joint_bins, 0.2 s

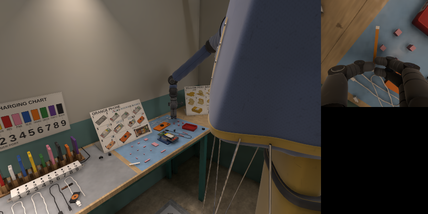R joints 74 80 -114 84 -50 1 -6, 517 -808 34, 0 0 -100, -18 98 0, 0, tips 0 -11 158, 15 9 159, -15 10 160. Torso joints 919. Base. Camera 155 648 676, 30 -89 -33, -95 -30 -5

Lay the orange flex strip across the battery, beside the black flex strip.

129 132 135 149 121 116 157 0 128 128 128 128 128 128 128 128 128 128 128 128 128
